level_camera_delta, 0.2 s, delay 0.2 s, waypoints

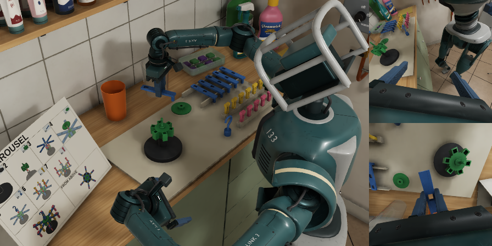R -90 896 1282, 1 100 1, -40 1 -92, 21. L -27 906 782, 53 60 60, 48 38 -79, 110. Base. Camera 1091, 0 63 78, 100 0 0

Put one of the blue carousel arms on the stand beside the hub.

R440520420500490501479 L501500500 B500500500
